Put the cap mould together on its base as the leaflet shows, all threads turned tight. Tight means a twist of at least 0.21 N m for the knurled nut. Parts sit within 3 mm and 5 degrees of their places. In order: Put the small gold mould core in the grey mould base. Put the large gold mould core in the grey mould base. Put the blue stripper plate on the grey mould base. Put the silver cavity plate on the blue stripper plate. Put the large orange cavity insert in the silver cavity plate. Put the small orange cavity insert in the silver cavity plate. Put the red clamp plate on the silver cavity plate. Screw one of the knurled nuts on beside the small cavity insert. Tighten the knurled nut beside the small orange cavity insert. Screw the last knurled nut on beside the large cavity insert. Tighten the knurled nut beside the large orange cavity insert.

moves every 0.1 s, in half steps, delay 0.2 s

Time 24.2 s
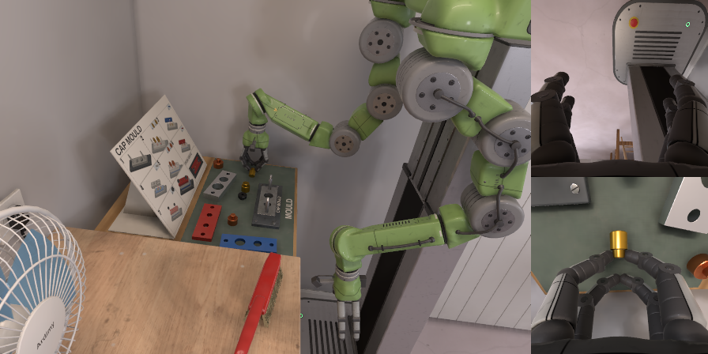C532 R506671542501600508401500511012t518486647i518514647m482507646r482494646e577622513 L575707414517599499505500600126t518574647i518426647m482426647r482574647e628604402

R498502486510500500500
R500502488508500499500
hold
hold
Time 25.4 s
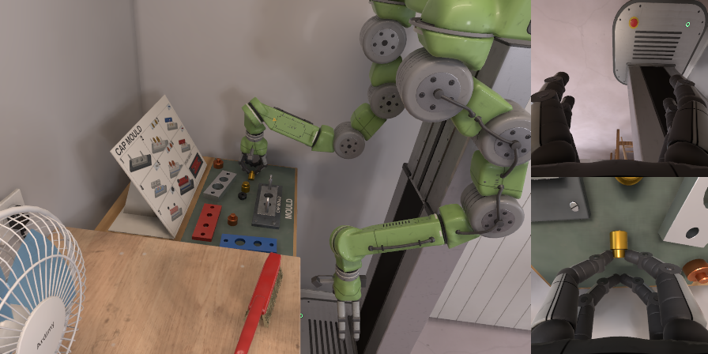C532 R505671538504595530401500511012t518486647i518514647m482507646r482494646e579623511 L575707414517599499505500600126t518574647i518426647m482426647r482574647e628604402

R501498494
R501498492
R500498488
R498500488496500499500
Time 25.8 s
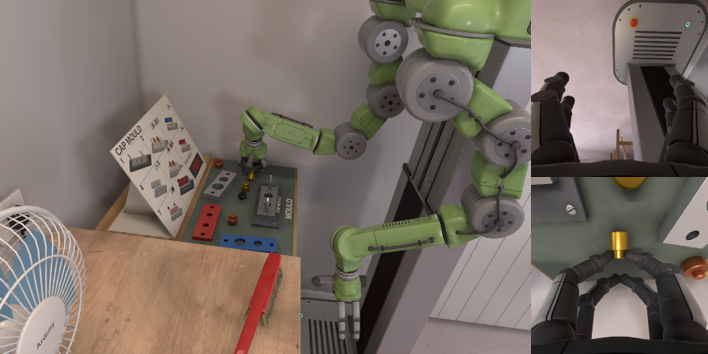C532 R505670537504591540401500511012t518486647i518514647m482507646r482494646e579623510 L575707414517599499505500600126t518574647i518426647m482426647r482574647e628604402

R498502488492500501500
R500502488490500500500
R502504490490500500500
R499504492490500500500
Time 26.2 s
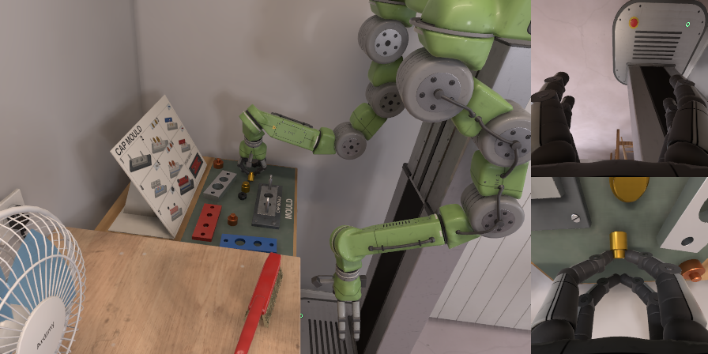C532 R505670535504592538401500511012t518486647i518514647m482507646r482494646e579623510 L575707414517599499505500600126t518574647i518426647m482426647r482574647e628604402

R499504494492500501500 L500500500
R501504496
R500504498498500500500
R502502500
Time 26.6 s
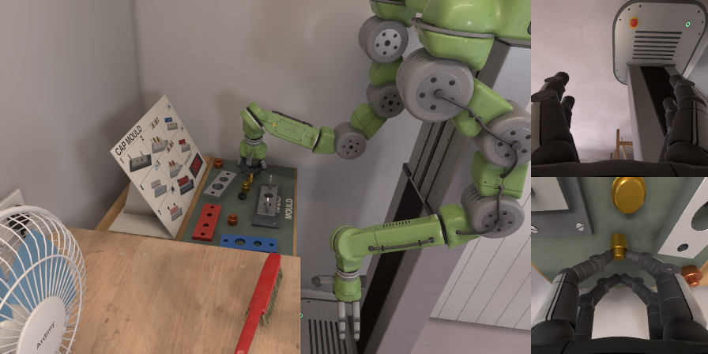C532 R505670532503595532401500511012t518486647i518514647m482507646r482494646e579623510 L575707414517599499505500600126t518574647i518426647m482426647r482574647e628604402

hold
Rt500504498i500495498m500496498r500504498
Rt500501499i500498499m500499499r500501499
Rt500499500i500501500m500501500r500499500
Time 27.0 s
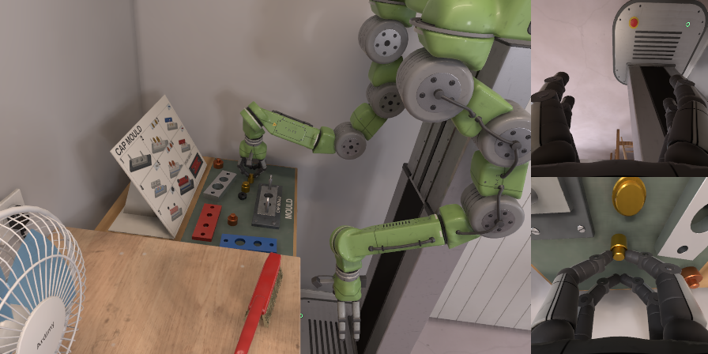C532 R505671532503595531401500511012t518486647i518514647m482507646r482494646e579623510 L575707414517599499505500600126t518574647i518426647m482426647r482574647e628604402

Rt500499500i500501500m500501500r500499500
Rt500498500i500502500m500502500r500498500
Rt500496500i500504500m500504500r500496500
Rt500493500i500507500m500510500r500489500
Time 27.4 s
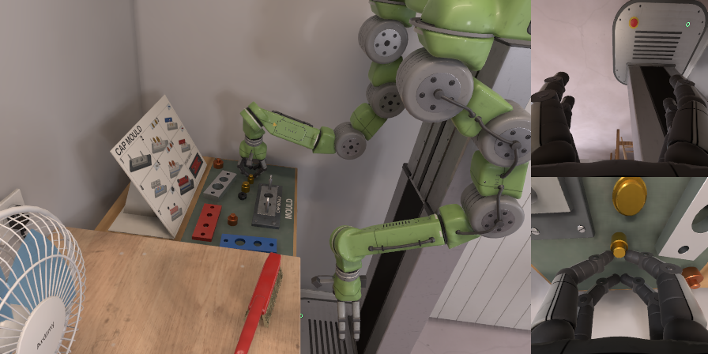C532 R505671532503595531401500511013t518485647i518514647m482508646r482493646e579623510 L575707414517599499505500600126t518574647i518426647m482426647r482574647e628604402

Rt500492500i500508500m500513500r500486500
Rt500496500i500505500r500488500
hold
hold
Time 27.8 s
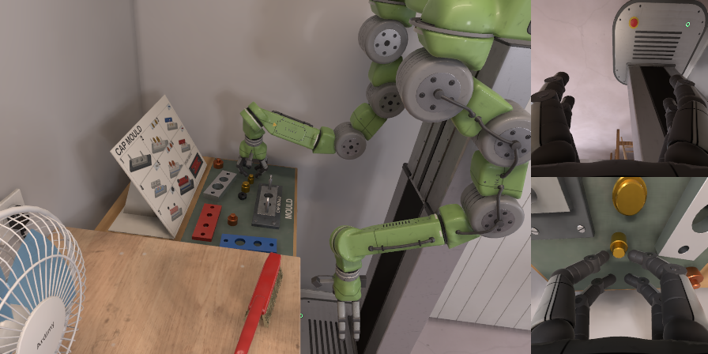C532 R505671532503595531401500511026t518478647i518520647m482516646r482485646e579623510 L575707414517599499505500600126t518574647i518426647m482426647r482574647e628604402

R500500498496500501500
R499500496492500501500
R499498494488500502500
R497498491484500501500
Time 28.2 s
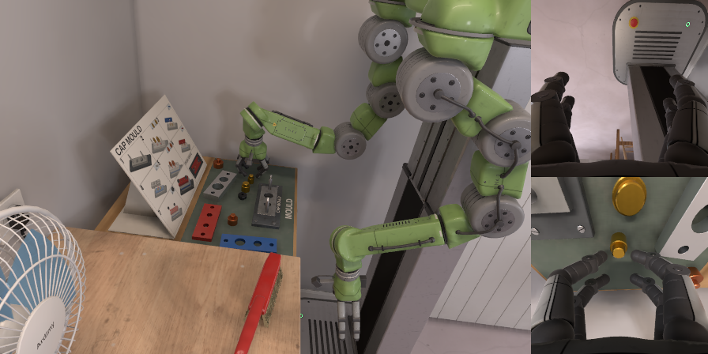C532 R505671532503595530401500511030t518477647i518523647m482522646r482478646e579623510 L575707414517599499505500600126t518574647i518426647m482426647r482574647e628604402

R499498494
R500498498496500501500
hold
hold
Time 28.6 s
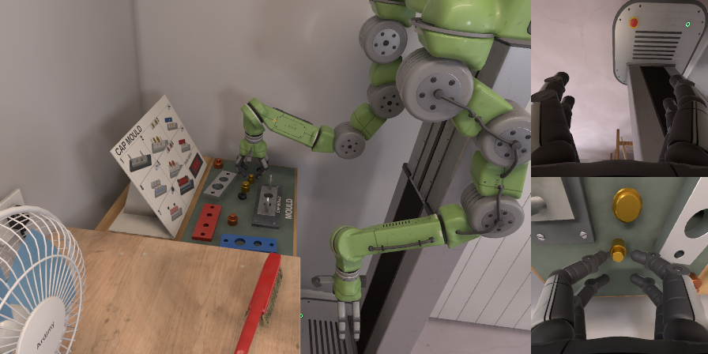C532 R504671530502598521401500511030t518477647i518523647m482522646r482477646e578623511 L575707414517599499505500600126t518574647i518426647m482426647r482574647e628604402

Rt500503500i500497500m500498500r500502500
R502502500t500509500i500491500m500492500r500508500
Rt500512500i500488500m500489500r500512500
R502502500t500502499i500497499m500498499r500503499
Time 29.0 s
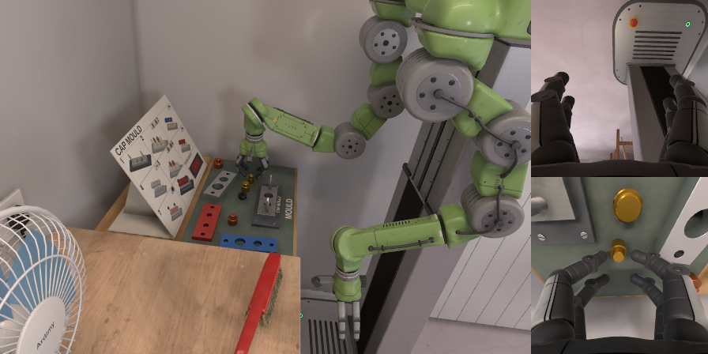C532 R505671530502598521401500511029t518478647i518522647m482522646r482478646e579623511 L575707414517599499505500600126t518574647i518426647m482426647r482574647e628604402

Rt500505498i500492497m500493498r500508498
Rt500509496i500486494m500489495r500511495
Rt500512495i500483493m500485494r500514494
Rt500510496
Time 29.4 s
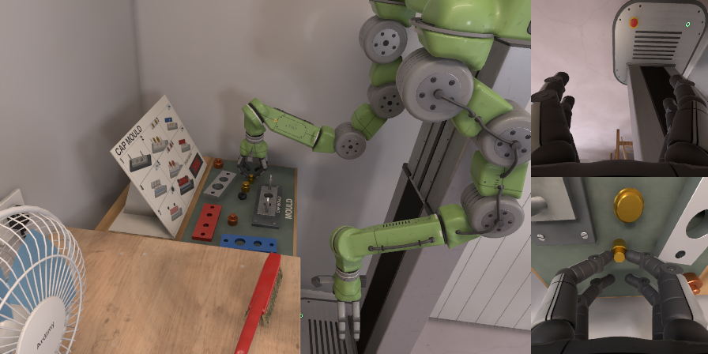C532 R505671530502598521401500511014t518485646i518515646m482515645r482486646e579623511 L575707414517599499505500600126t518574647i518426647m482426647r482574647e628604402

Rt500511495i500484493r500507497
Rt500511496m500493498
hold
hold
R504482490500496500500
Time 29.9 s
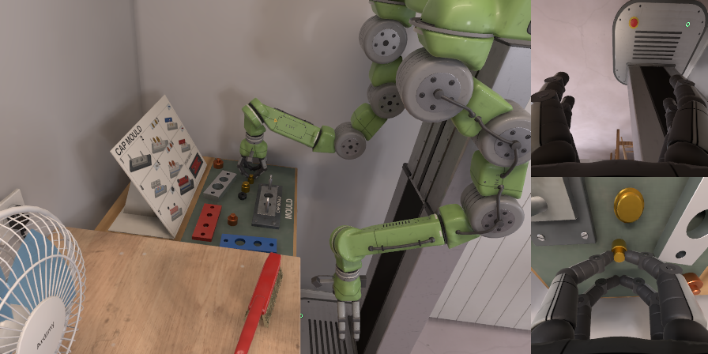C532 R505671530502598521401500511011t518487646i518514646m482506643r482494643e579623511 L575707414517599499505500600126t518574647i518426647m482426647r482574647e628604402

R508460477500490500500
R517432446500476500500
R529418414500462498500
R537440391500450498500
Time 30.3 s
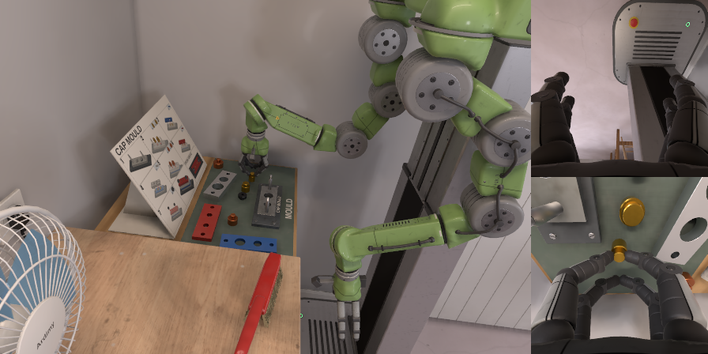C532 R506666527501598521400500505011t518487646i518514646m482506643r482494643e580622510 L575707414517599499505500600126t518574647i518426647m482426647r482574647e628604402

R539478379498446500500
R538516385498448500500e533498512 Le500502500
R533540400498454498500
R522542431498468498500
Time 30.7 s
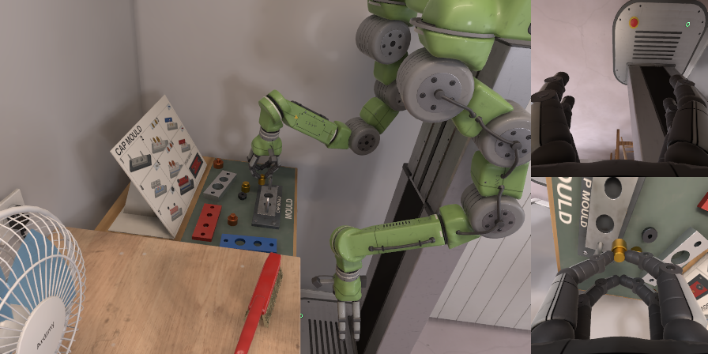C532 R513656504493598520405499470011t518487646i518514646m482506643r482494643e587618511 L575707414517599499505500600126t518574647i518426647m482426647r482574647e628604402

R513532462498482500500
R505518485
hold
hold
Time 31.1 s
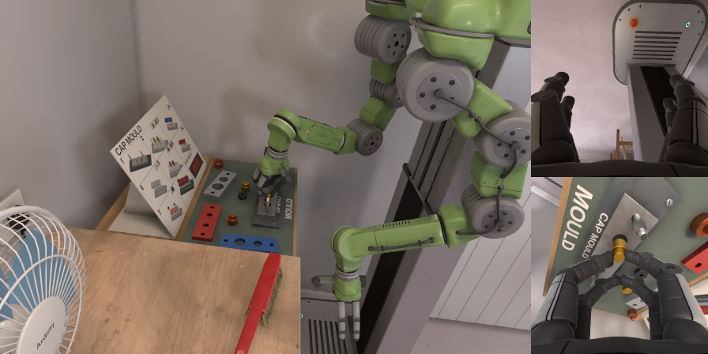C532 R517663491490598519413500451011t518487646i518514646m482506643r482494643e590620513 L575707414517599499505500600126t518574647i518426647m482426647r482574647e628604402

hold
R500502500
R498506502
R498512502
R500516500
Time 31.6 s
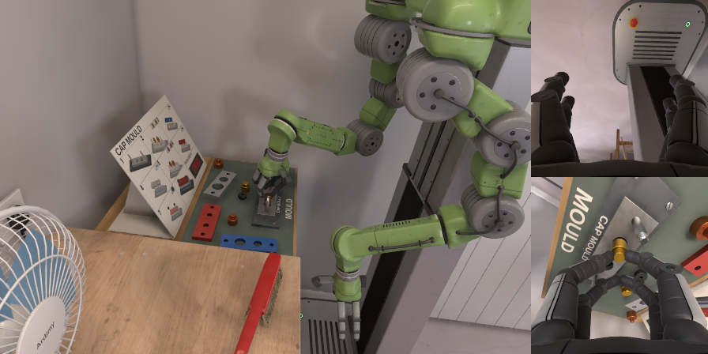C532 R517664491490598518413500451011t518487646i518514646m482506643r482494643e590620513 L575707414517599499505500600126t518574647i518426647m482426647r482574647e628604402

R500516500
R500516500
hold
hold
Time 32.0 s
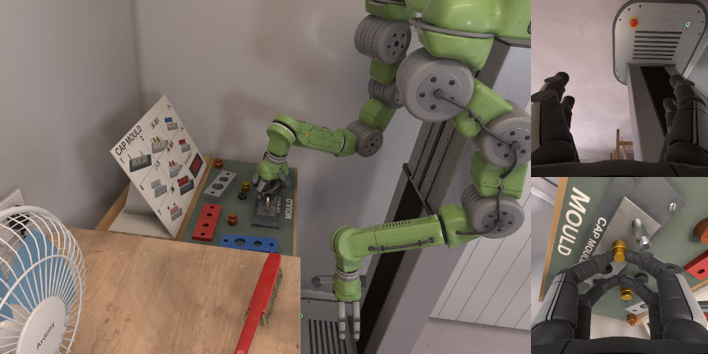C532 R517667491490598518413500451011t518487646i518514646m482506643r482494643e590621513 L575707414517599499505500600126t518574647i518426647m482426647r482574647e628604402

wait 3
R500502502
hold
hold
R500500502t500508497i500488496m500495498r500505498
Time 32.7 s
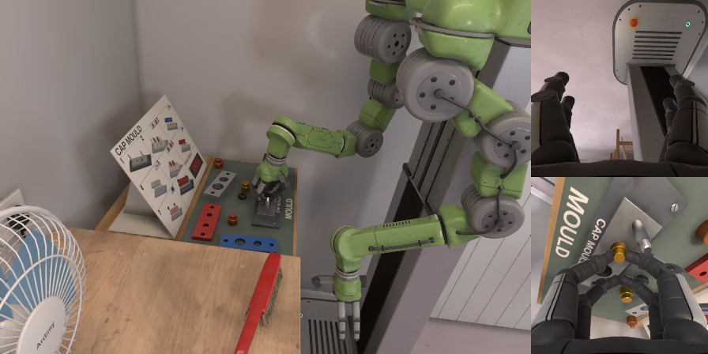C532 R517668491490598518413500451011t518487646i518514646m482506643r482494643e591622513 L575707414517599499505500600126t518574647i518426647m482426647r482574647e628604402

R499494504500498500500t500503499i500496499m500498499r500502499
R492472511498490498500t500499500i500501500m500501500r500499500
R480448523494480497500t500499500r500499500
R455442549491456492500t500498500i500501500m500502500r500498500
R434454576486432487500t500496500i500504500m500506501r500495501
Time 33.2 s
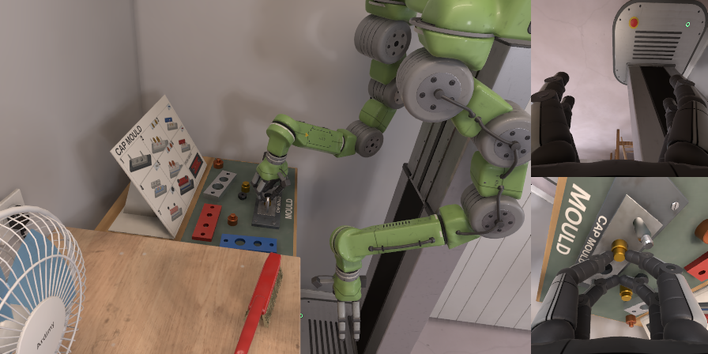C532 R516666492490598517414500449013t518486647i518515647m482506643r482493643e590621513 L575707414517599499505500600126t518574647i518426647m482426647r482574647e628604402

R422496588487422484500t500491500i500510500m500514502r500487502
R423538586489424482500t500490500i500511500m500517502r500484502
R445554564494444487500t500492500m500513502r500487502
R467548537497466493500m500508501r500492501
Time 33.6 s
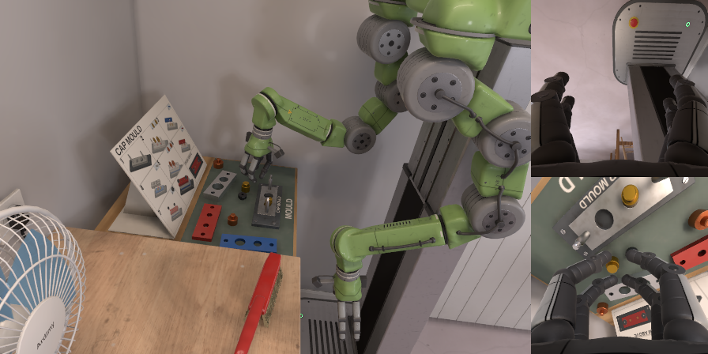C532 R504658505494600504443500418021t518481646i518519646m482513644r482487644e581617510 L575707414517599499505500600126t518574647i518426647m482426647r482574647e628604402

R487530514500484498500m500504501r500496501
hold
hold
Rr500499500
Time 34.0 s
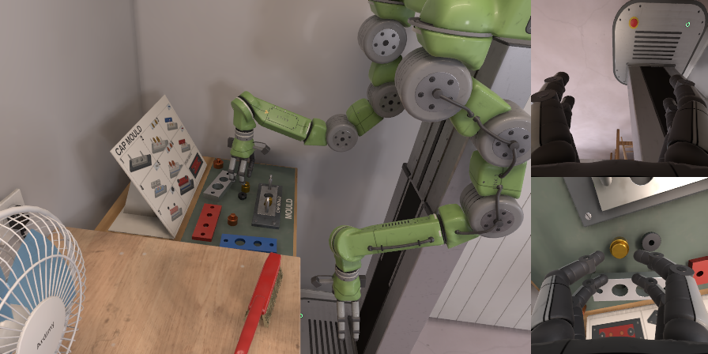C532 R496668515501600499469499405037t518473647i518526646m482526646r482475646e571617511 L575707414517599499505500600126t518574647i518426647m482426647r482574647e628604402

hold
hold
R500514500t500505500i500495500m500494500r500506500
R500526498t500511500i500489500m500489500r500511500
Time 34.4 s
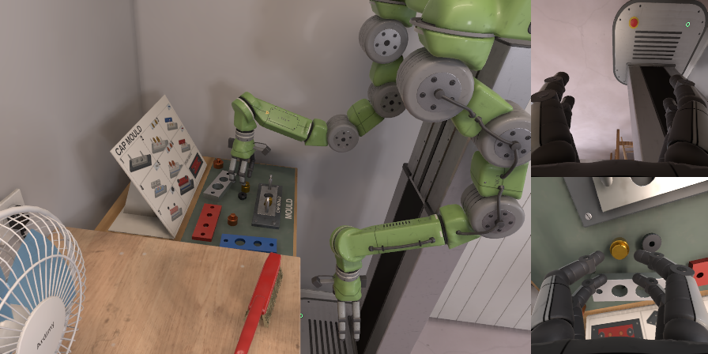C532 R496668515500600500469500405037t518473646i518527646m482526647r482473646e572617511 L575707414517599499505500600126t518574647i518426647m482426647r482574647e628604402

R502524498t500512500i500489500m500488500r500512500
R502514500t500511500i500488500m500489500r500512500
Rt500501499i500497499m500497499r500502499
R500502500t500504497i500491496m500494497r500506497
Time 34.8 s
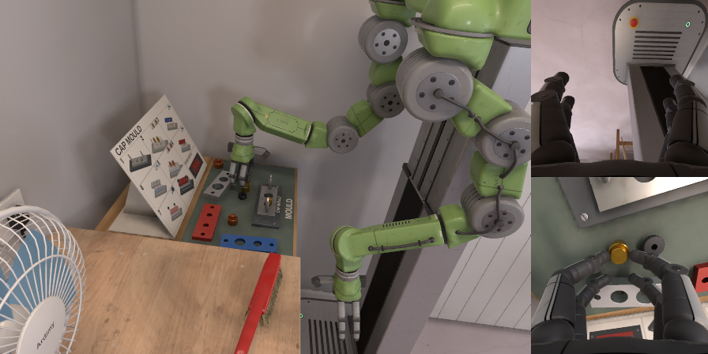C532 R496672515500600500469500405021t518482647i518519647m482518647r482482647e572618511 L575707414517599499505500600126t518574647i518426647m482426647r482574647e628604402

Rt500509495i500485493m500490494r500510494
Rt500510496i500485494m500489495
Rt500512496i500484494m500491496r500509496
Rm500494498r500505498
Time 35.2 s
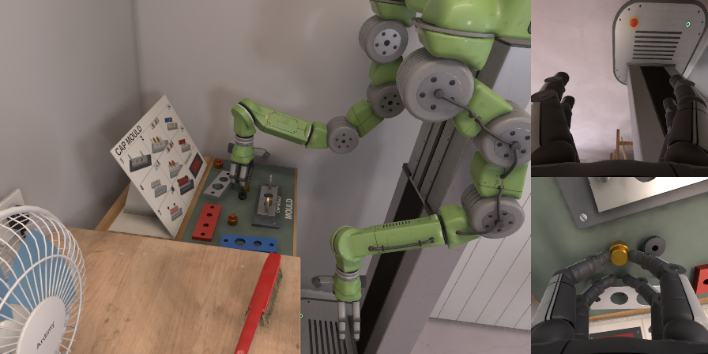C532 R496672514500600500469500405019t518483646i518517646m482509644r482490644e572619511 L575707414517599499505500600126t518574647i518426647m482426647r482574647e628604402

hold
hold
R510476491500488500500
R526450480500470500500
R554436456500440500500
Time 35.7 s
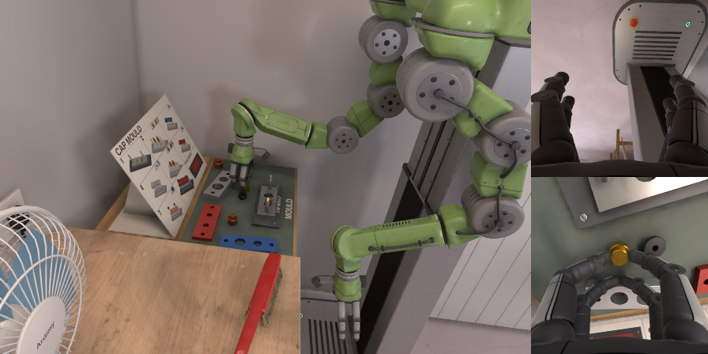C532 R496672515500600500469500405018t518484646i518517646m482506642r482493642e572619511 L575707414517599499505500600126t518574647i518426647m482426647r482574647e628604402

R578438434500414500500
R581468430500410500500
R568504443500422498500
R540526466498452498500
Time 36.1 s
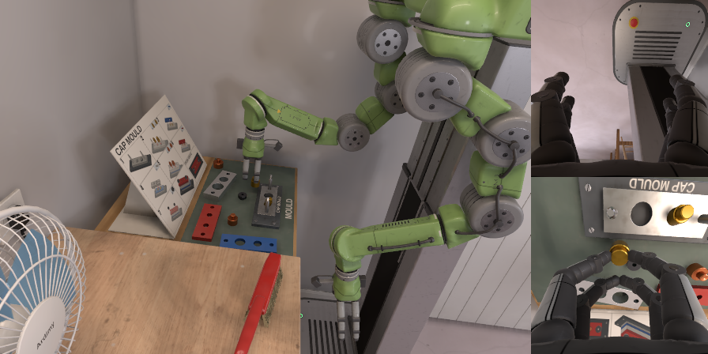C532 R506661506499600500509500400018t518484646i518517646m482506643r482493642e581615510 L575707414517599499505500600126t518574647i518426647m482426647r482574647e628604402

R514530486498480498500
R502520498
hold
hold
